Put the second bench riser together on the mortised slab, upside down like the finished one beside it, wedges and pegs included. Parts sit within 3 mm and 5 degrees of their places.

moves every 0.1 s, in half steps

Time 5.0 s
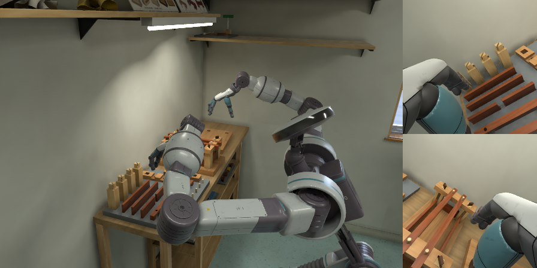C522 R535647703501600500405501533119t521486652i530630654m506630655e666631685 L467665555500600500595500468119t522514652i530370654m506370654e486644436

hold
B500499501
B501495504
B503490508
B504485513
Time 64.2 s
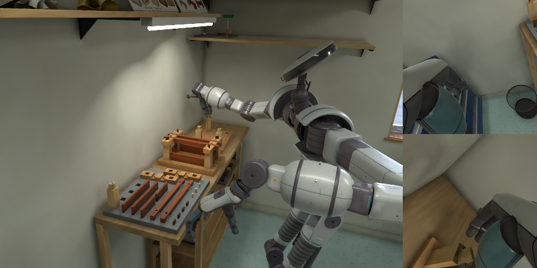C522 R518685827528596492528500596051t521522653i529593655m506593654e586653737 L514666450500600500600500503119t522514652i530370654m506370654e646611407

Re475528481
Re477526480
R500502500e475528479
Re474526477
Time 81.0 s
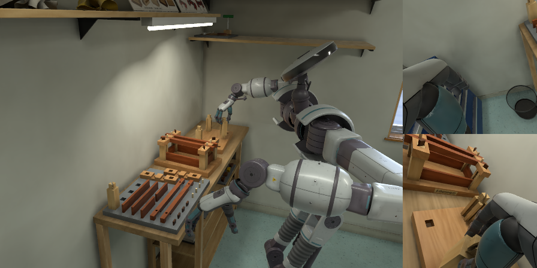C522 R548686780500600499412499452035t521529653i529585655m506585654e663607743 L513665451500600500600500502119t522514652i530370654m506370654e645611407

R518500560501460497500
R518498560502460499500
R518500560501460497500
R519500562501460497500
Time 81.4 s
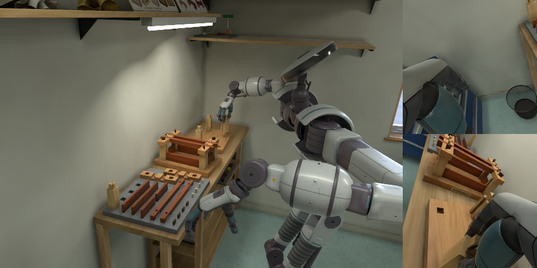C522 R552686792499600499429499429035t521529653i529585655m506585654e651610746 L513665451500600500600500502119t522514652i530370654m506370654e645611407

R519502562503460496500
R520502561503458496500
R520502559503458496500t500513498
R517504558503462496500
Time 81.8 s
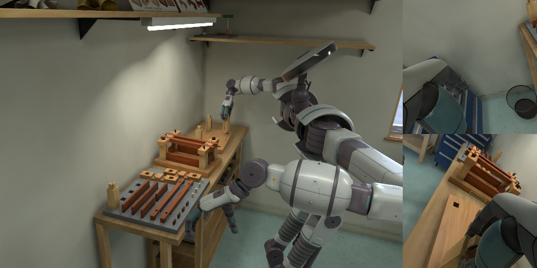C522 R555686805499600499453499412035t521529653i529585655m506585654e634612749 L513665451500600500600500502119t522514652i530370654m506370654e645611407

R515514550503466496500
R512522539503474496500
R508520521503486496500t501511498i500492498m500497499
R503512507
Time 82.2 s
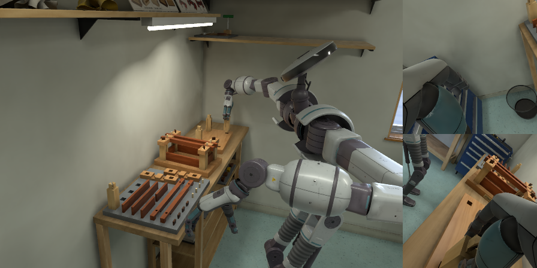C522 R557689813499600499470499405035t521529654i529584655m506585654e619613750 L513665451500600500600500502119t522514652i530370654m506370654e645611407

Rt501510498i500493498
hold
hold
Rt501511498
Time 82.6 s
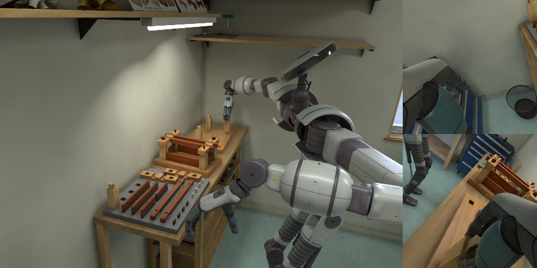C522 R558689813500600500470500405036t521529654i529584655m506585654e619613750 L513665451500600500600500502119t522514652i530370654m506370654e645611407

Rt501513497i500492498
Ri500491498m500496499
R501498502
Rt501514497i500490498
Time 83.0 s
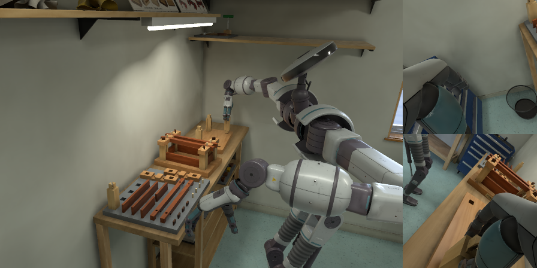C522 R558689813500600500470500405035t521529653i529584655m506585654e618613750 L513665451500600500600500502119t522514652i530370654m506370654e645611407

Rt501515497m500495498
R500500500
hold
Rt501514497
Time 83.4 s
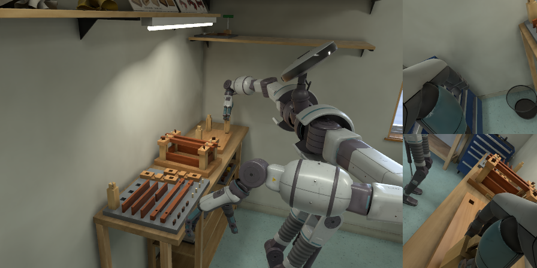C522 R558689814500600500470500405035t521529653i529584655m506585654e618613750 L513665451500600500600500502119t522514652i530370654m506370654e645611407

R500504500500498500500
R502510499
R502512499502498499500
R500512500
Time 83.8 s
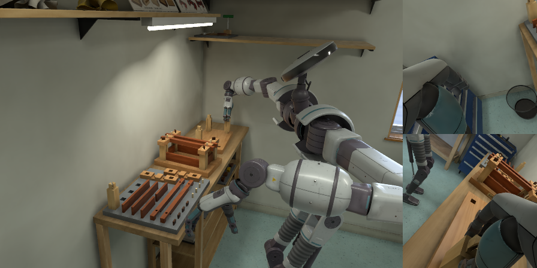C522 R558691814501600501471501404035t521529653i529584655m506585654e618614750 L513665451500600500600500502119t522514652i530370654m506370654e645611407

R500508500
R500504500
hold
hold
R500510500
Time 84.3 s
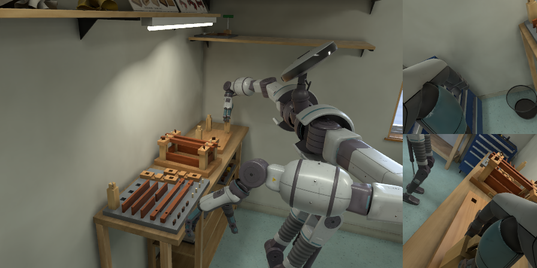C522 R558692814501600501471501404035t521529653i529584655m506585654e617614750 L513665451500600500600500502119t522514652i530370654m506370654e645611407

R500520500
R500522500
R500514500t501511498i500493498m500497499
Rt500504500i500498500m500499500
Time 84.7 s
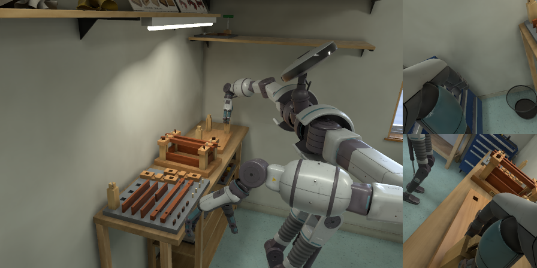C522 R558696813501600501471501404035t521529653i529584655m506585654e616614750 L513665451500600500600500502119t522514652i530370654m506370654e645611407

R502500499t500499500i500501500m500501500
hold
R501500502t500499500i500501500m500501500
Ri500501500m500501500
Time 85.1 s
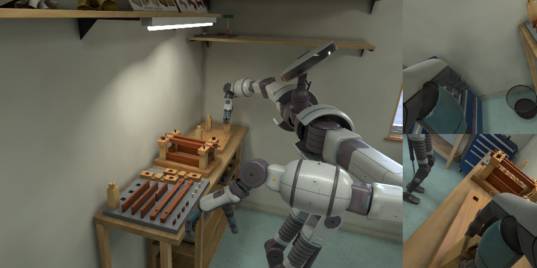C522 R558696813501600501471501404039t521527653i529586655m506587654e616614750 L513665451500600500600500502119t522514652i530370654m506370654e645611407

Rt500497500i500503500m500503500
Rt501494500i500508500m500507500
Rt501496500i500507500m500506500
Ri500504500m500503500
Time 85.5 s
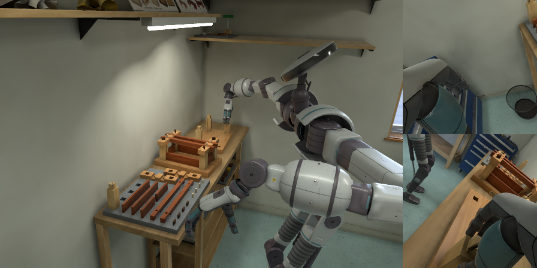C522 R558696813501600501471501404050t521523654i530593655m505593654e616614750 L513665451500600500600500502119t522514652i530370654m506370654e645611407

hold
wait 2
R500498500
R500494500
R500472500
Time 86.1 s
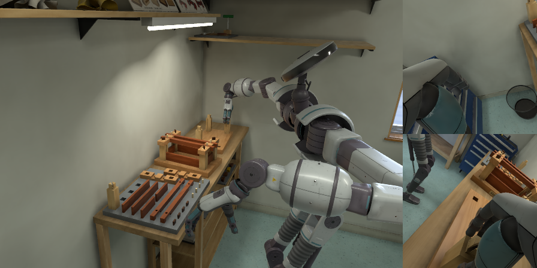C522 R558695814501600501471501404051t521522654i530594655m505593654e616614750 L513665451500600500600500502119t522514652i530370654m506370654e645611407

R499446498t500501500i500499500
R490432483
R477436462499500503500
R463456436
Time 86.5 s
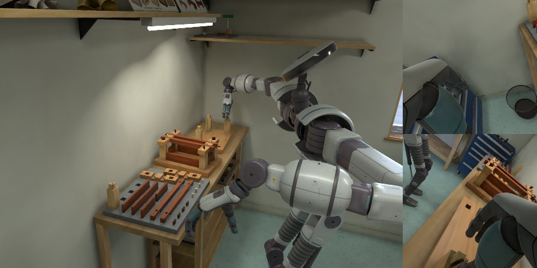C522 R556683810500600501471501404049t521523654i530593655m505593654e623612750 L513665451500600500600500502119t522514652i530370654m506370654e645611407

R450474418500500504500e558500497
R441486404500500504500e553504495
R440488402500502504500
R440490402498502505500
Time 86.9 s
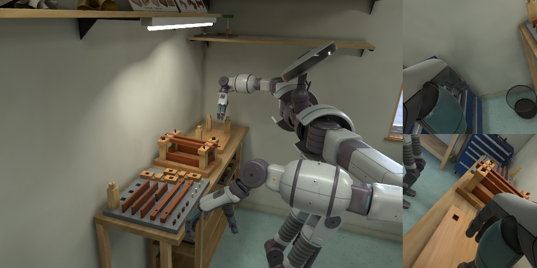C522 R544679789498600503471502404049t521523654i530593655m505593654e634612749 L513665451500600500600500502119t522514652i530370654m506370654e645611407

R440488402
R440490402498500505500
R439490401
R439490401498500505500
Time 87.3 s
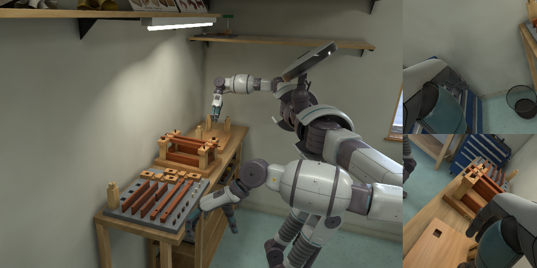C522 R531676769495600503470502405049t521523654i530593655m505593654e637611749 L513665451500600500600500502119t522514652i530370654m506370654e645611407

R439490401498500505500e494504501
R440490402498500505500e487508502
R440492402498500505500
R440496402500500504500
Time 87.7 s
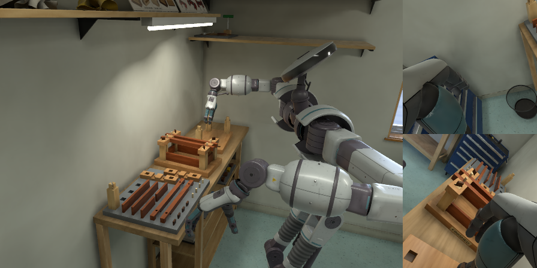C522 R519674749493600503470501405049t521523654i530593655m505593654e635612749 L513665451500600500600500502119t522514652i530370654m506370654e645611407

R439498401500502504500
R437498401501502506500
R437498401
R440500402500500504500
